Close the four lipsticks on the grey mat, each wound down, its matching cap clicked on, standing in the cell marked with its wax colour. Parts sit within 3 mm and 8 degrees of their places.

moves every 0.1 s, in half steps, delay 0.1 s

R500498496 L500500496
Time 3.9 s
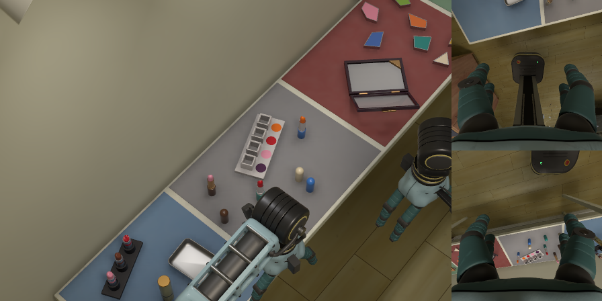C558 R577807408500600500419500441112t519434631i519566631m481566631r481434631e652751391 L513808378500600500581500559112t519566631i519434631m481434631r481566631e468764317

B503497502
B510491507
B520482513
B529473519
B537465524
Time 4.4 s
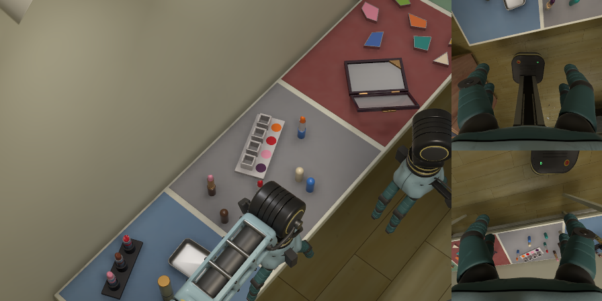C558 R574806417500600500421500438112t519434631i519566631m481566631r481434631e649751404 L511808385500600500579500562112t519566631i519434631m481434631r481566631e469764323

R502504508 L502500508 B542461528
B545458530
B546458530
B545460529
B540464526
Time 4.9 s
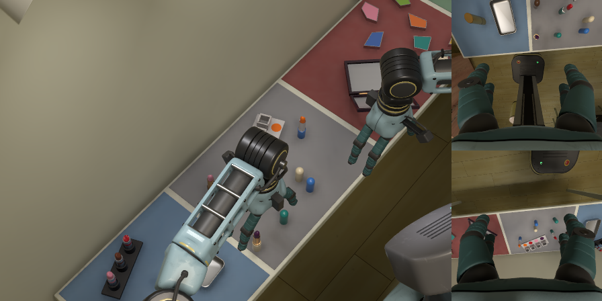C558 R564807450500600500429500430112t519434631i519566631m481566631r481434631e640751444 L505808411500600500571500570112t519566631i519434631m481434631r481566631e469764344

B534469522
B526476517
B516485511
B506494505
hold
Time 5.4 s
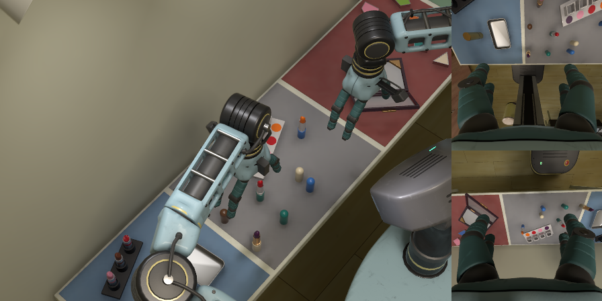C558 R557807466500600499433500426112t519434631i519566631m481566631r481434631e634751463 L500808423500600499567500574112t519566631i519434631m481434631r481566631e468763353

hold
hold
hold
hold
hold
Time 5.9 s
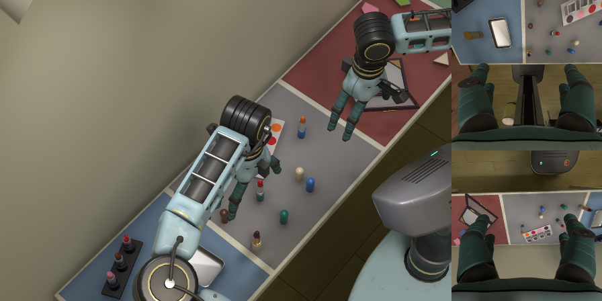C558 R557807465500600500433500426112t519434631i519566631m481566631r481434631e633751463 L500808423500600499567500574112t519566631i519434631m481434631r481566631e469764354

hold
hold
hold
hold
hold
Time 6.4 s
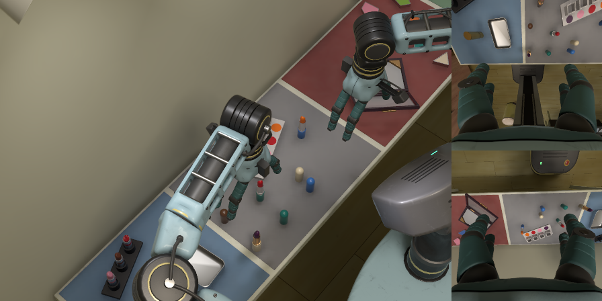C558 R557807465500600500433500426112t519434631i519566631m481566631r481434631e634751463 L500808423500600500567500574112t519566631i519434631m481434631r481566631e469764354

R502498500500502500500
R508496506500504502500
R515496517500510504500e518508495
R523494531500516506500e530514493
R531496541498522508500e540520489
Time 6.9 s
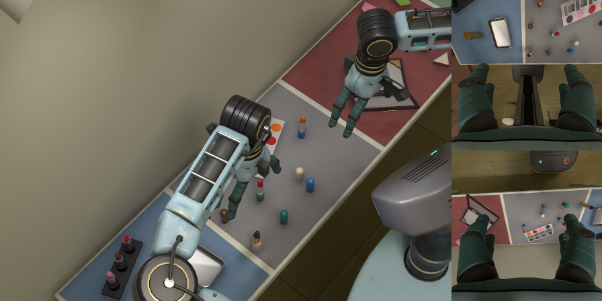C558 R559807468498600500429498429112t519434631i519566631m481566631r481434631e636753463 L500808423500600500567500574112t519566631i519434631m481434631r481566631e469764354

R538498549498526510500e548532490
R544502552496528512500e552544490
R546510552492530514500e552554492
R542518551489530516500e548566496
R534528543487526516500e540576501
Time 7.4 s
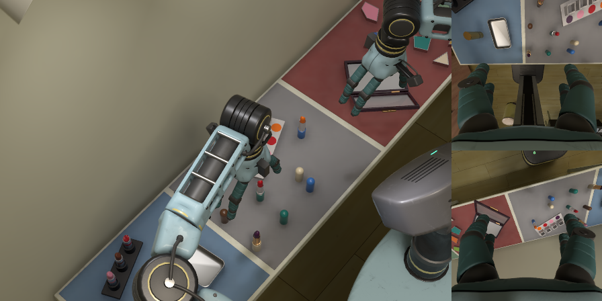C558 R567808478488599496417487445112t519434631i519566631m481566631r481434631e647763461 L500808423500600500567500574112t519566631i519434631m481434631r481566631e469763354

R521538533485520517500e524584509
R505548522483514515500e513588516
R486552510482506511500e493590528
R466554499484498507500e473586537
R448550490488492504500e456578544
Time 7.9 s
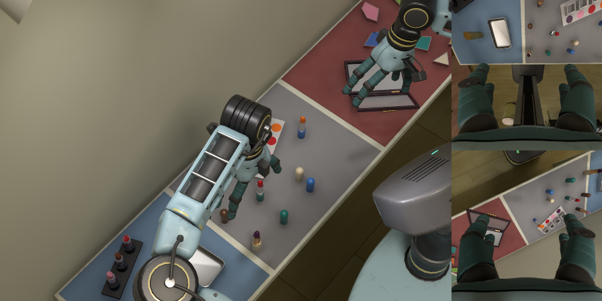C558 R567817484477596485415472456112t519434631i519566631m481566631r481434631e650781464 L500808423500600500567500574112t519566631i519434631m481434631r481566631e468764353

R437544482492486500500e442562544 Le502498502
R431536478498482496500e432542544 Le502498502
R429526476506478492500e426522545
R433520478512476488500e419500543 Le502496502
R441512482515478485500e425486537
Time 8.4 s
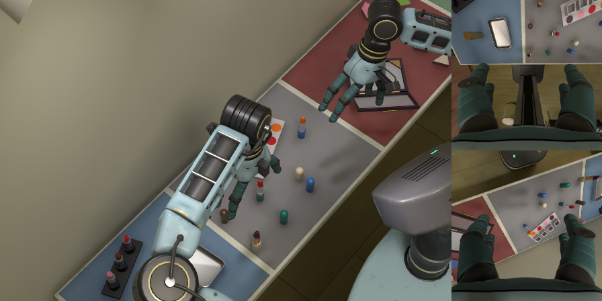C558 R554825480482596481420474446112t519434631i519566631m481566631r481434631e636790474 L500808423500600500567500574112t519566631i519434631m481434631r481566631e469763353

R452506488519480483500e429474529 Le500506502
R462502493521484483500e437466520
R470498499523486483500e447464516
R478494503521490485500e452466512
R484494505518492487500e464468507
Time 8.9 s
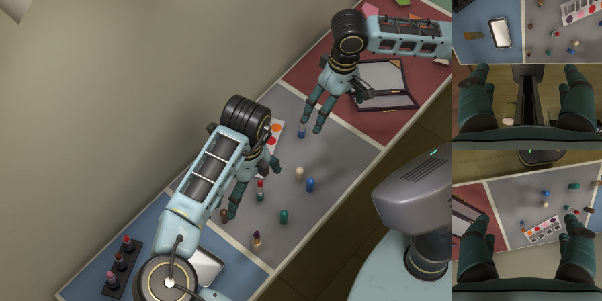C558 R546826480496600493425492434112t519434631i519566631m481566631r481434631e623783478 L500808423500600500567500574112t519566631i519434631m481434631r481566631e469763354

R490494504514496492500e478472503
R496496502510498496500e488482500
hold
hold
hold
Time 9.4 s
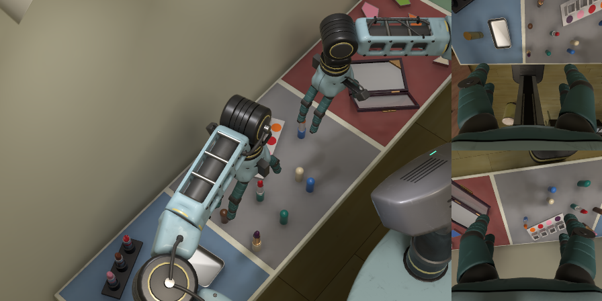C558 R544825481500600500427500432112t519434631i519566631m481566631r481434631e621780479 L500808423500600500567500574112t519566631i519434631m481434631r481566631e469764354

hold
hold
hold
R500498494
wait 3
Rt500501500i500499500m500499500r500501500 L500500496502498500500t500499500i500501500m500501500r500499500
Rt500512500i500488500m500488500r500512500 L498500494506492496500t500488500i500512500m500512500r500488500
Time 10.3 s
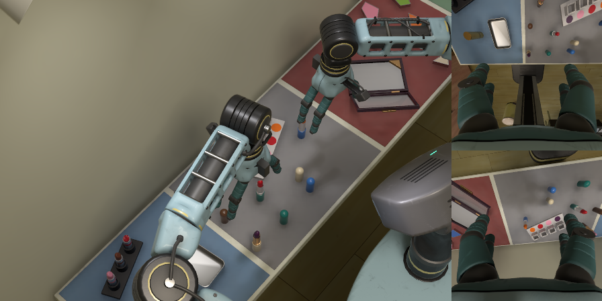C558 R544825480500600500427500432112t519434631i519566631m481566631r481434631e621780479 L500808423500600500567500574112t519566631i519434631m481434631r481566631e469764353

R500500500 L494504490512482490500
R498502500t500511500i500489500m500489500r500511500 L485510485521462475500t500489500i500511500m500511500r500489500
R496506502t500510499i500490499m500490499r500510499 L479518479529442461500t500489500i500511500m500511500r500489500
R492508504t500511500i500489500m500489500r500511500 L473528471534420441500t500489500i500511500m500511500r500489500
R492510506t500511500i500489500m500489500r500511500 L471536465537404423500t500489500i500511500m500511500r500489500
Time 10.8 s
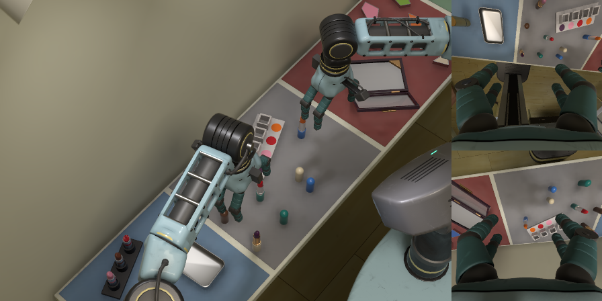C558 R544826481500600500427500432081t519452631i519549631m481549631r481451631e620780479 L497811420517597518540477589081t519548631i519451632m481451632r481550631e461770340

R492512508t500512500i500489500m500489500r500511500 L471544463533400405500t500489500i500511500m500511500r500489500
R492512508t500512500i500489500m500489500r500511500 L475548463526402393500t500489500i500511500m500511500r500489500e496592330
R492512508t500512500i500489500m500489500r500511500 L481550467516410381500t500489500i500511500m500511500r500489500
R492512510t500512500i500489500m500489500r500511500 L487550470508420374500t500488500i500511500m500511500r500489500
R492514510t500512500i500488500m500488500r500512500 L489550476501432366500t500489500i500512500m500512500r500488500
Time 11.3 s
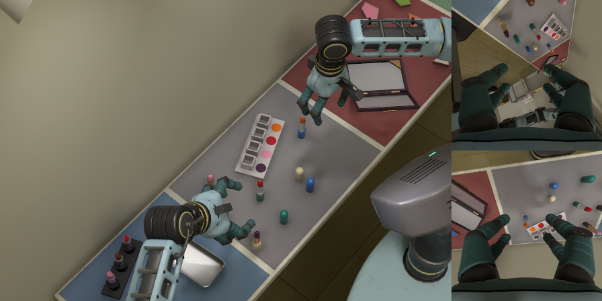C558 R542829483500600500427500432048t519470631i519534631m481534631r481466631e618781479 L494820414555561557452467581049t519531631i519466632m481466632r481534632e460789307

R492514510t500505500i500488500m500488500r500512500 L491548480495444362500t500494500i500507500m500507500r500493500
R492514510t500505500i500494500m500494500r500506500 L493542482485456362500t500496499i500506499m500506499r500494499
R492512510t500501500 L499532484475468369500t500496499i500505499m500505499r500495499
R494512510t500508498i500491497m500491497r500509497 L504518486462478379500t500491498i500513497m500513497r500487497
R494512510t500501500i500497500m500497500r500503500 L508506488448488390500t500497499i500505499m500505499r500495499
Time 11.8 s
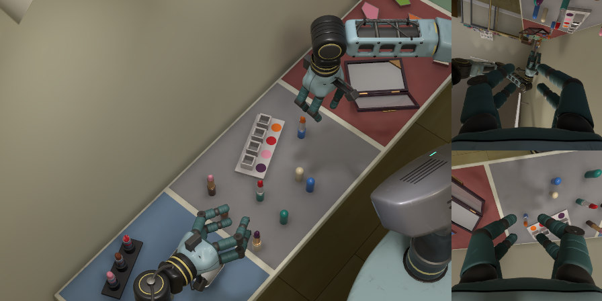C558 R540832486500600500427500432029t519478631i519524631m481524631r481476631e617781479 L493827411567509574430540559029t519521630i519477631m481477631r481524631e465802297

R494514510 L510496490436494398500t500503500i500499500m500499500r500501500
R492514508i500502501m500502501r500498501 L510490492429498406500t500505501
R492514508500498500500 L508484494425500411500i500496501m500496501r500504501e496478498
R492512508 L508482494423500413500
R492514510 L506480496423500413500
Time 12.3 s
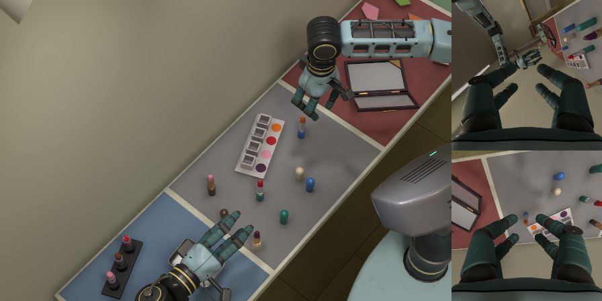C558 R538835488500600500427500432028t519478631i519522631m481522631r481478631e615782480 L495825410567500574478596520031t519524631i519476631m481476631r481524631e465800296

R494516510 L504480498423500413500
R494520510 L500480500423500413500
R494522508 L498482502427500417500
R494528506 L496484502435500428500
R496532506 L496488502448502440500
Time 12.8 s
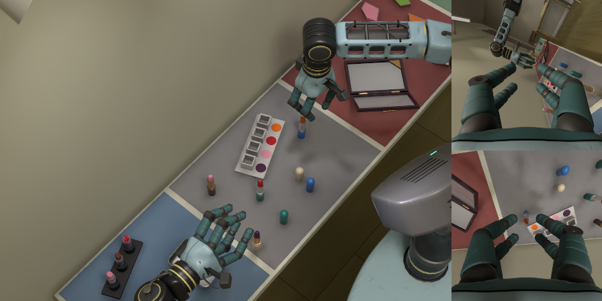C558 R537840490500600500427500432028t519478631i519522631m481522631r481478631e613783480 L495821410567500574536587467032t519524631i519476631m481476631r481524631e464797296

R498536504 L498492502462502457500
R498536502 L500494502477500475500
R500534500 L500498500488500488500
R502528498
R502520498 L500498498500500498500
